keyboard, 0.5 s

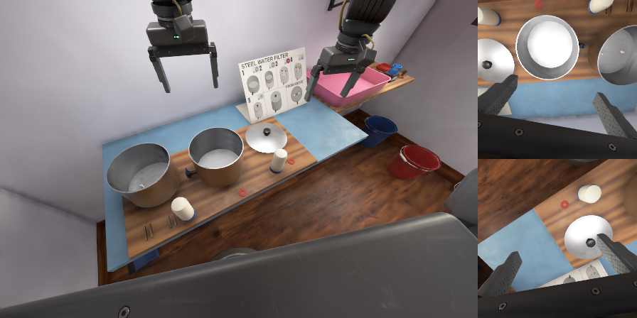R 265 273 442, 0 100 0, -98 0 -19, 110. L -120 213 392, 0 100 0, -98 0 -19, 110. Base. Camera 607, 0 81 59, 100 0 0

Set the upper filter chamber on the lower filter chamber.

L> a20 f16 s19 q12 x40
